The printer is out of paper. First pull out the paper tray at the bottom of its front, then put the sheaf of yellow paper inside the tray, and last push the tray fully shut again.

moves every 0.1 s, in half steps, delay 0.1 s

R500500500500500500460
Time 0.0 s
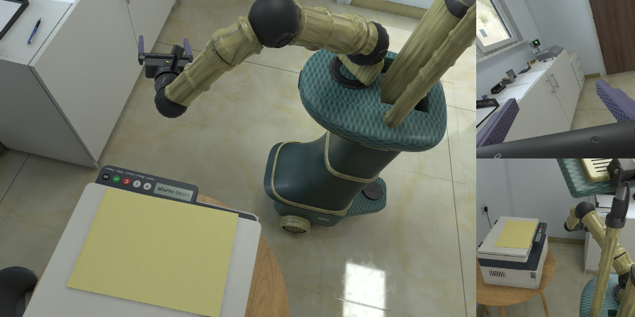C561 R461665435482507598597517517110e525605385

R500502496496502500460
R499506489487504498460
R496512481477506497481
R495518475469508497500
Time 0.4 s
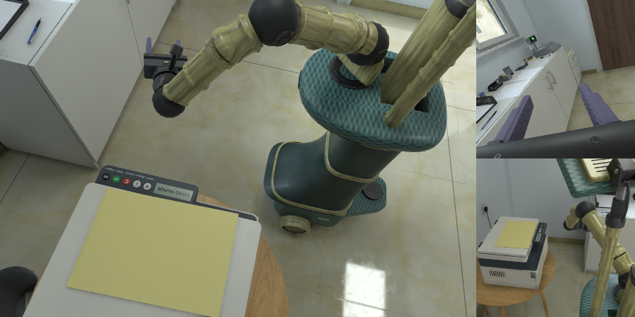C561 R460667433485515598598517513066e525604386

R494522469464510497500
R496524468464514497500
R498526464464516497500
R500526463464516497500
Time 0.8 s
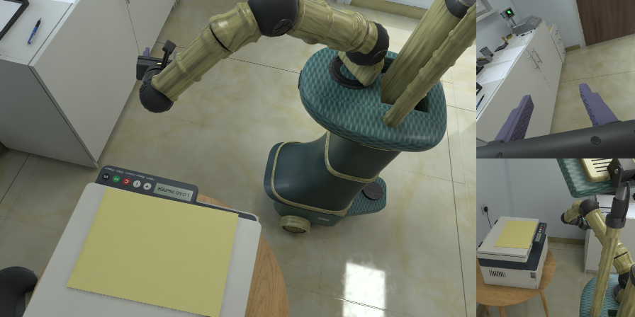C561 R459672426494541591599517499066e524603391

R504526461466518496500
R505526460468522495500
R504530459469524497500
R507530459469524497500
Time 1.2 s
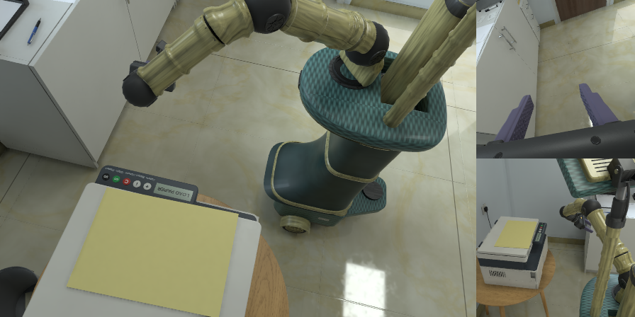C561 R460678417508562578597512480066e521606395

R510530460472526495500
R511530459475530496500
R513532458476532495500
R513528458476532495500
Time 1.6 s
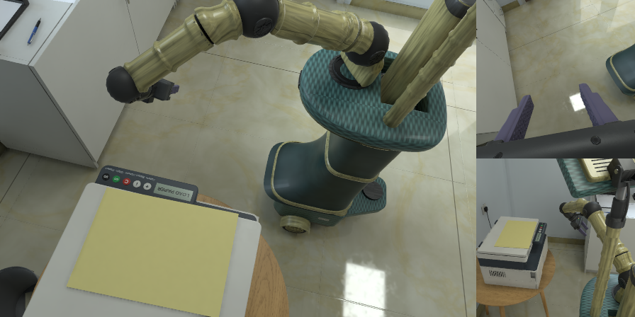C561 R462685408525575561591503459066e516612397

R514528460479532496500
R515528462483534494500
R517528461484536493500
R516526463484536493500
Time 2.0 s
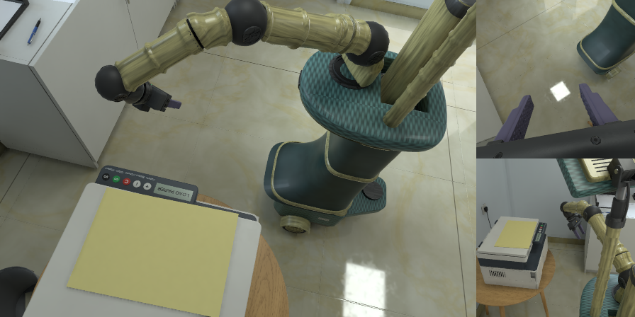C561 R465691399542581542578492438066e512621400

R517526465486536492500
R517526465488536491500
R516524463490536490500
R517522465490538490500
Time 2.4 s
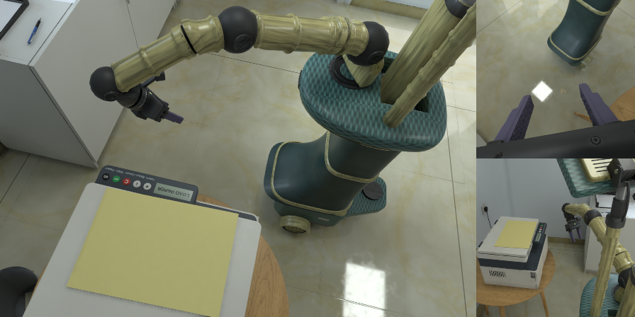C561 R469697391555580521558481421066e508629402

R516522468492538491500
R516522468492538491500
R516522468493536488500
R515520469493538488500
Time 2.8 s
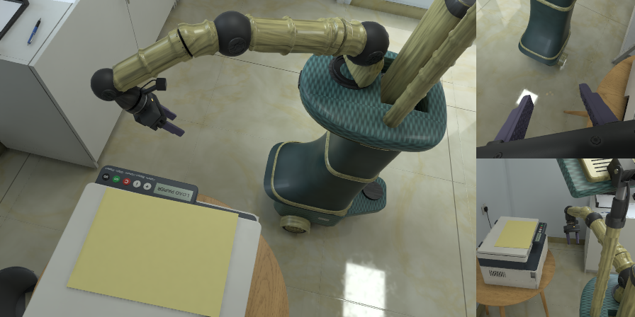C561 R472701384565576500532473409066e506634406

R515520469494538490500
R516520471496538489500
R516518471495536487500
R513518470495536487500
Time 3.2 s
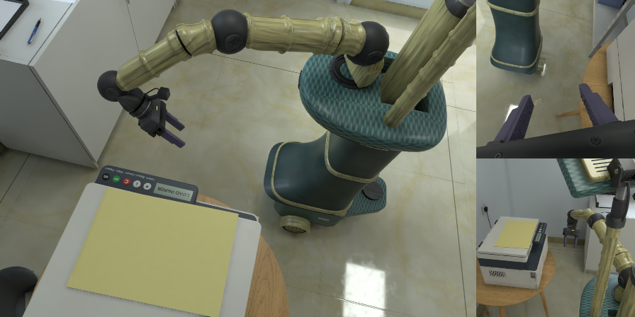C561 R476706378568570479504468405066e505635410

R513518470496536489500
R514518472498536488500
R512518473497538486500
R511520471496538489500
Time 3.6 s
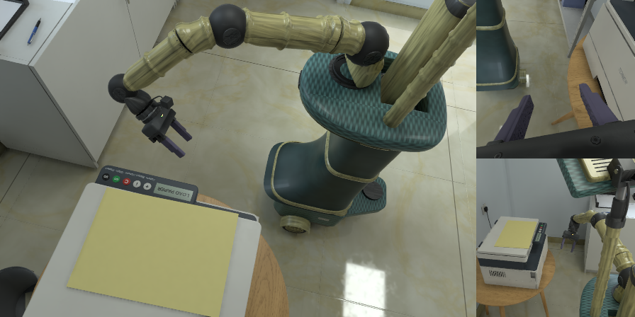C561 R478710372566563459475467409066e505634415

R511520471496538489500
R511518471498536488500
R511520471497536486500
R511522471495536487500
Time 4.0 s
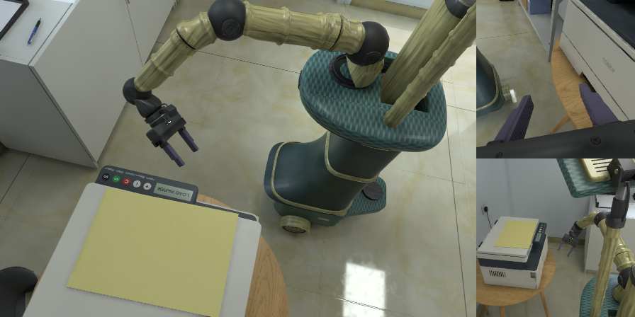C561 R481715365558555440448469420066e504633420

R511522471496536489500
R509522472498536488500
R510522469498538488500
R512524468497538486500
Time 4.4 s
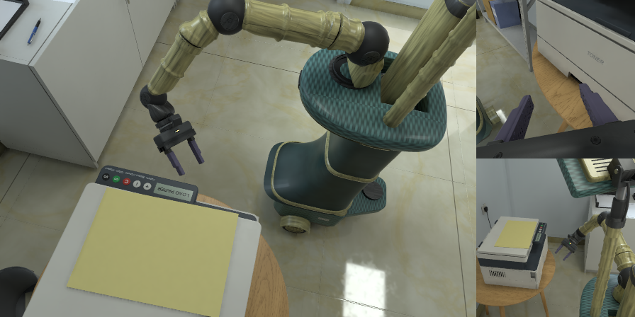C561 R483720359544549425426473439066e504633424

R510524469498536488500
R509526467498536488500
R507526468498536488500
R506526467495538487500
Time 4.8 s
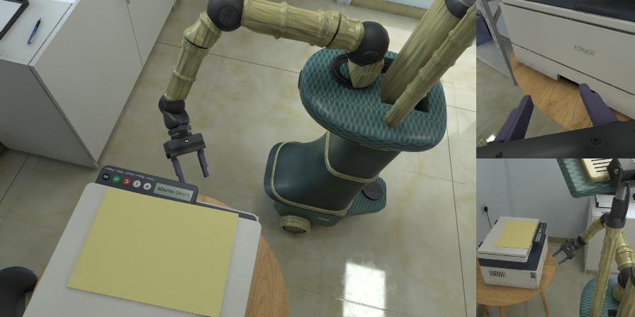C561 R485726352527544414410480462066e504635429

R502526467496538489500
R502526467498536488500
R499524466497536486500
R495524466495536487500
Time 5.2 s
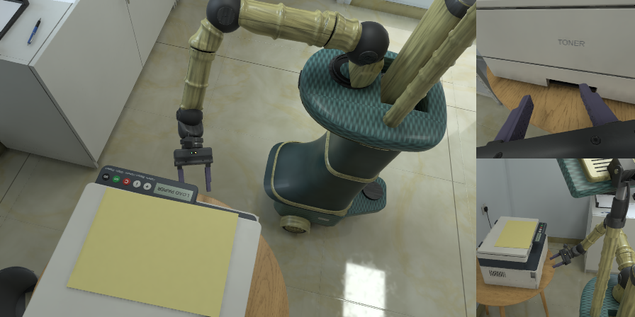C561 R485732344506539408401489488066e503643435

R491524468496536489500
R490524469498538488500
R492520473499532489500e503552521
R493516479498524492500e501534502
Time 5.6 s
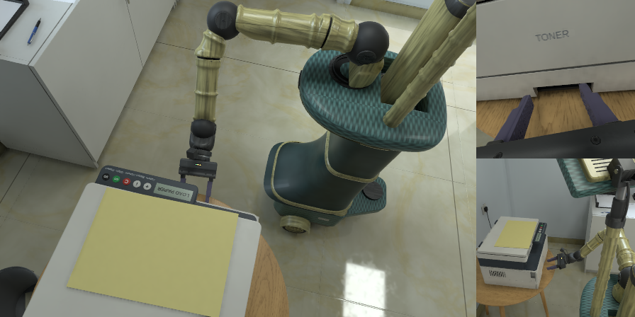C561 R483737337484538409401498516066e503655441

R493510488497516495500
hold
R500500500500502500500
hold
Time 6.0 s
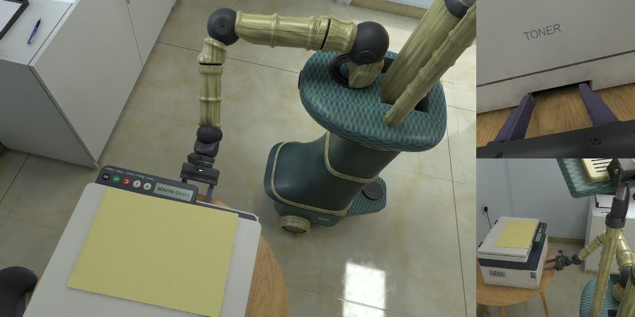C561 R483738336480537409402500521066e503658441

hold
R497500499
R492510493
R487520485
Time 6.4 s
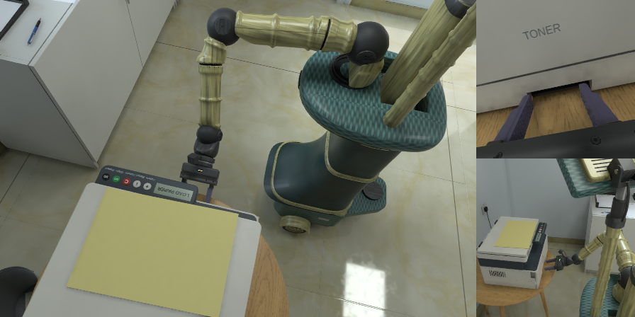C561 R482739335480537409402500521066e503659440

R489520481
R491514480
R494510481
R495508480500502500523
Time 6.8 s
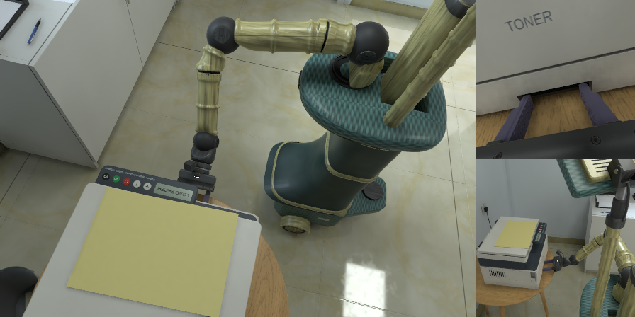C561 R480743331480537409402500521066e503663436

R497504486
R497500495500500500500
hold
hold
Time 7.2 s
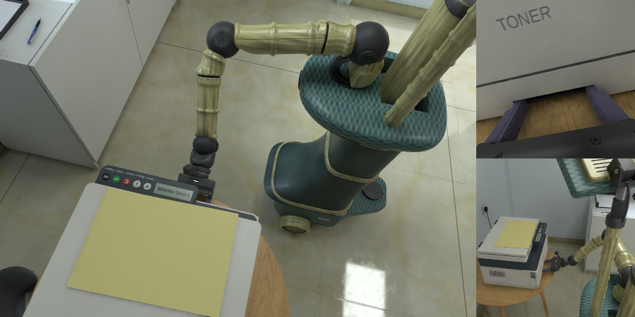C561 R479743329480537409402500522081e503664434

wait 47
R499498503
R504498516
R506498531
R509498541
